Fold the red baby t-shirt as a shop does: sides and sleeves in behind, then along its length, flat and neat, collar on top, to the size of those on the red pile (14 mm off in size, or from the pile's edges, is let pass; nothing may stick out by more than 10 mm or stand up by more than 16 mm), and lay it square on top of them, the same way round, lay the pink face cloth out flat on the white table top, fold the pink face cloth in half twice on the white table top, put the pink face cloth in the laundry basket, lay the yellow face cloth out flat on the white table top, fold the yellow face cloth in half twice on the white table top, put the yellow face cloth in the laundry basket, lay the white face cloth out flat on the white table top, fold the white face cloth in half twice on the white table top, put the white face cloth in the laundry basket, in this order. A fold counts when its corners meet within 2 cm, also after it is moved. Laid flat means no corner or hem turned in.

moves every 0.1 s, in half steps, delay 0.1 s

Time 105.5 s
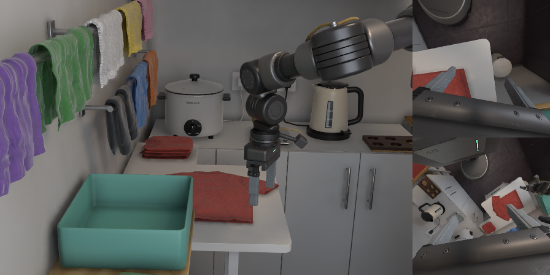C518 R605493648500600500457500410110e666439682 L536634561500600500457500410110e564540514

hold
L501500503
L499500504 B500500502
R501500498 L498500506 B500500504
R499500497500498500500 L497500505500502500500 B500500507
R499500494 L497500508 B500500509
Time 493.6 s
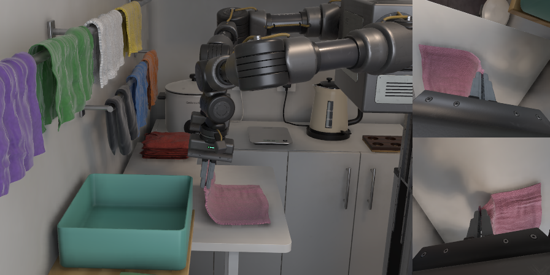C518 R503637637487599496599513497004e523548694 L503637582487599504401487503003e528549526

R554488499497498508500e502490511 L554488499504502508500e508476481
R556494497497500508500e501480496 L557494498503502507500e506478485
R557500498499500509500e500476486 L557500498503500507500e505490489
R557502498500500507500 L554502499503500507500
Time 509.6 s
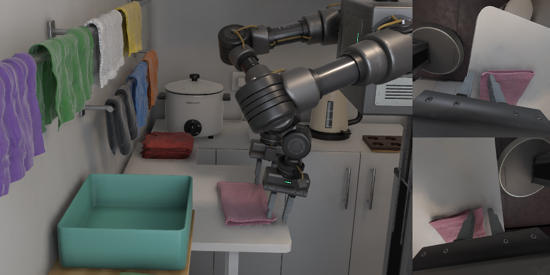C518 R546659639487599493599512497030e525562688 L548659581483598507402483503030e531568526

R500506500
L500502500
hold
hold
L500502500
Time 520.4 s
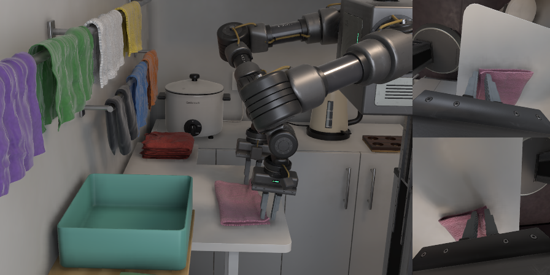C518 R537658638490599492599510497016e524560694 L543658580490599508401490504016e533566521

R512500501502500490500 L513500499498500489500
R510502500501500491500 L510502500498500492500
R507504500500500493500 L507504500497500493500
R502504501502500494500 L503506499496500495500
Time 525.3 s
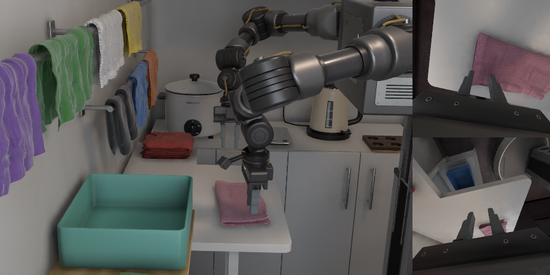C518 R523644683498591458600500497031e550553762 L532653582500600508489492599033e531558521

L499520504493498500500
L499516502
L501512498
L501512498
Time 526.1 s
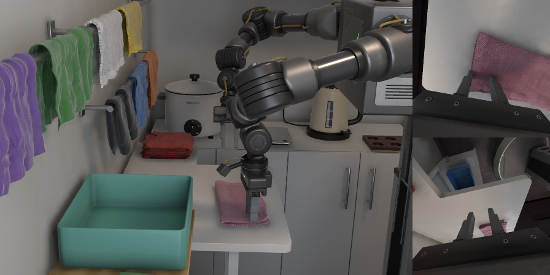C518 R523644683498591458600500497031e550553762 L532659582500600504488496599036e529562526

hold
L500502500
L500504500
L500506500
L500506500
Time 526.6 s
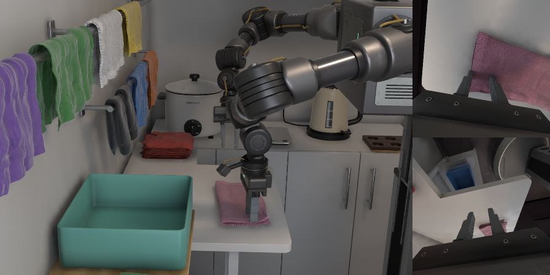C518 R523644683498591458600500497031e550553762 L532659582500600504488496599036e529562526

L500506500
L500506500
L499506502500500500495
L499506504
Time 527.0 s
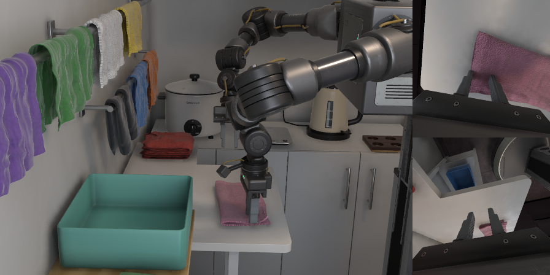C518 R523644683498591458600500497031e550553762 L532660582500600504488496599036e530562526

L499506504500500500490
L500504507500500500490
L499504504500500500497
L500506507
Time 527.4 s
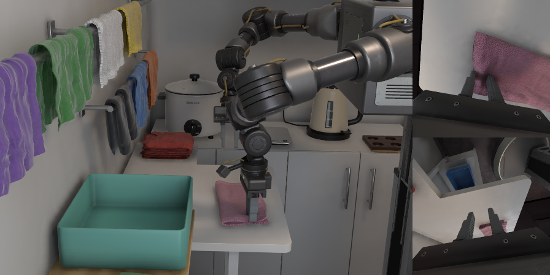C518 R523644683498591458600501497031e550553762 L532660583500600503488497599026e529563527

L499506504500498500496
L500504507
L499506504500500500495
L500506507
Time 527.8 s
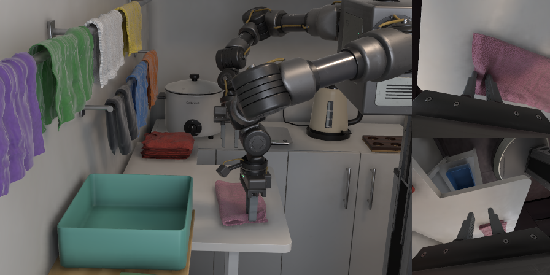C518 R523644683498591458600501497031e550553762 L532660584500600503488497599020e529563528

L499506504500500500496
L500504507
L500506507500500500494
L500506510501500498494
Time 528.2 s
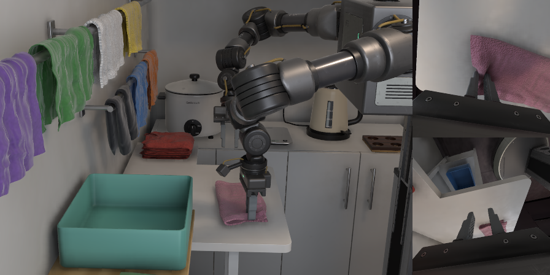C518 R523644683498591458600501497031e550553762 L532660585499600503488497599013e528563529

L499506509
hold
hold
hold
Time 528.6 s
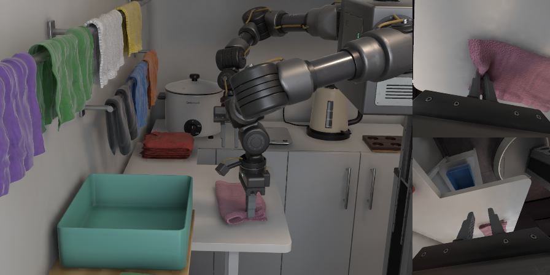C518 R523644683498591458600501497031e550553762 L532660586500600503488497599006e528563530

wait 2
L501484503497502501500
L502468504494502501500
L502458508493502500490
L499458512491500499500
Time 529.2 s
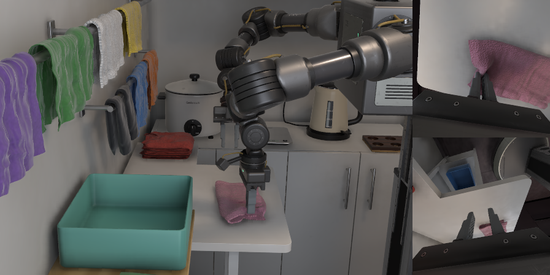C518 R522644683498591458600500497031e550553762 L532656587500600501489499599006e527561532

L500458517491500499500e478452546
L501458520491500499500e477440554
L501462523491502499500e480444554
L501464527491502499500e483448556
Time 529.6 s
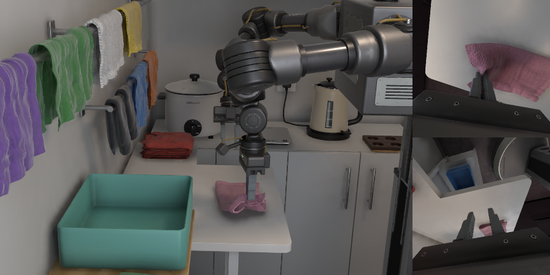C518 R523644683498591458600500497031e550553762 L532648590500600496489504599004e523552539

L500470532491502499500e485452563
L499470533491500499500e489458565
L499476536491500499500e491472562
R500500500 L500478539491502499500e492476560
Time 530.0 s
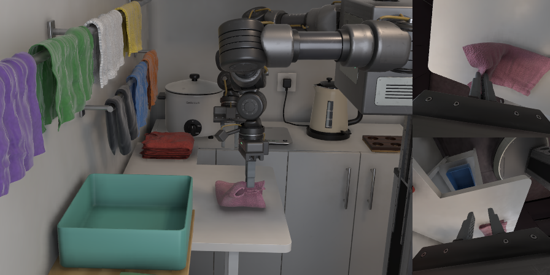C518 R523645683498591458600500497031e550553761 L532642596501599490489510599004e520543551

L500482542491502499500e495472570
L501490540491500499500e499468575
L501494527494500501500e501476552
Le501486523
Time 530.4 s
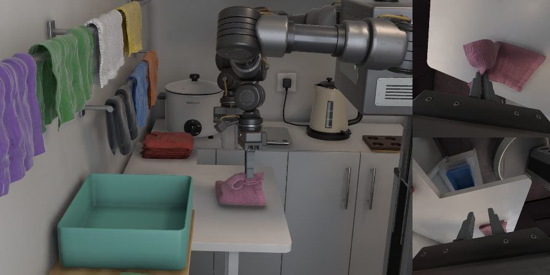C518 R523645683498591458600500497031e550553762 L532639604502599485490515598004e519538564

hold
L501502496
hold
hold
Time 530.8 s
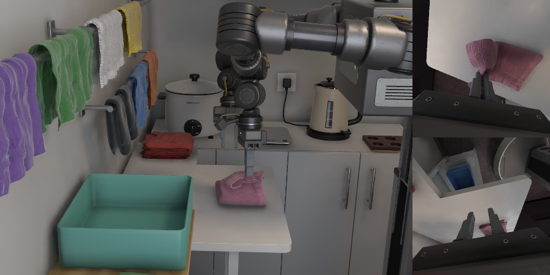C518 R522644683498591458600500497031e550553762 L532639605501599485490515598004e519536567

hold
hold
hold
L500496514497500498500
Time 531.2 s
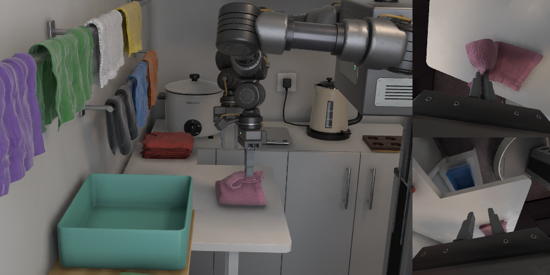C518 R523644684498590457600500497031e550553762 L532639605501599485490515598004e519536567

L500494532492500497500
L498498545491500499500
L501504547490502500500
L501510544491502499500
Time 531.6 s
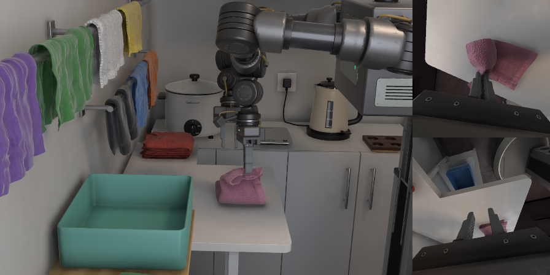C518 R523644683498591458600500497031e550553762 L531638611502598481490519598004e520536574

L501514540491502499500
L501518537493500500500
L499522536493500500500
L499526536491500499500
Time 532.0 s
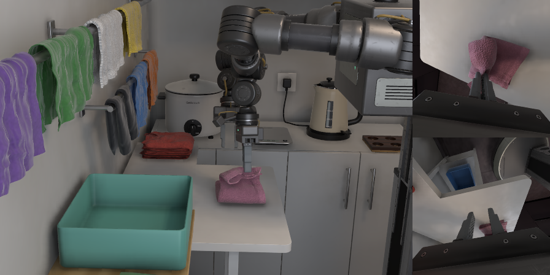C518 R523644683498591458600500497031e550553762 L532641619503597475491525596004e521539586

L499530533490502500500
L501534530492502502500
L502536526493502500500
L501538520493500500500
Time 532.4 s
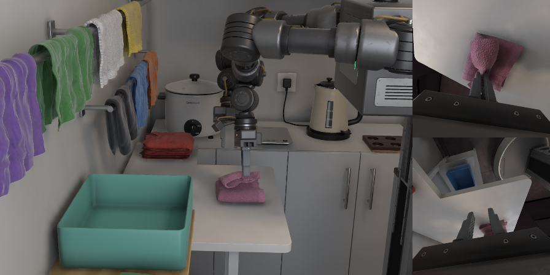C518 R523645684498591457600500497031e550553762 L531647625503595470492530595004e524545597

L499536516493500500500
L499524509
hold
L500502500
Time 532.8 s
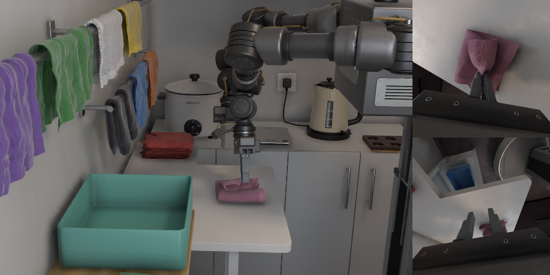C518 R522645684498590457600500497031e550553762 L531653628503594466492534594004e527551604

hold
hold
hold
L501500503498500499500
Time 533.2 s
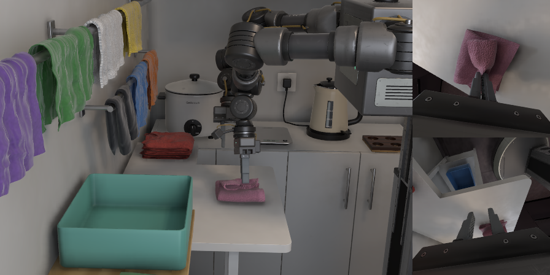C518 R523644683498591458600500497031e550553762 L531653628503594467492534594004e527551604

L499500504
L499500504
L499500504500502500511
L501500503504502501500
